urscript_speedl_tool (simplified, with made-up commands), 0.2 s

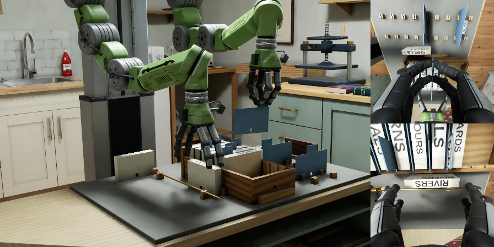R 25 336 1273, 0 100 0, 57 0 -82, 126, tips 18 -74 147, 18 74 146, -18 74 147, -18 -74 147. L 221 208 1415, -6 100 -3, 57 1 -82, 0, tips 18 7 146, 18 -6 147, -18 -6 146, -18 7 146. Base. Camera 446, -1 19 98, 100 3 0

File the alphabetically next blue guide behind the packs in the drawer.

right: speedl(in_tool([-0.001, -0.002, 0.002, -0.01, 0.00, 0.02]), a=5)
right: rq_move(1)
right: set_thumb([0.000, 0.000, 0.000])
right: set_index([0.000, 0.000, 0.000])
right: set_middle([0.000, 0.000, 0.000])
right: set_ring([0.000, 0.000, 0.000])
left: speedl(in_tool([-0.187, 0.181, 0.018, 0.00, -0.11, 0.01]), a=5)
left: rq_move(255)
left: set_thumb([0.000, 0.000, 0.000])
left: set_index([0.000, 0.000, 0.000])
left: set_middle([0.000, 0.000, 0.000])
left: set_ring([0.000, 0.000, 0.000])
set_base([0.000, 0.000, 0.00])
